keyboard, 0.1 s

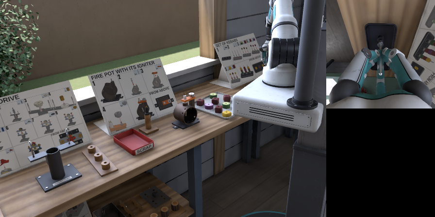R 595 519 1745, 0 100 0, 26 0 97, 2, tips 0 -9 146, 8 -3 146, 5 7 146, -6 7 146, -9 -3 146. Base. Camera 665, -3 40 92, 100 7 0

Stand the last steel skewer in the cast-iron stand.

> f2 x2
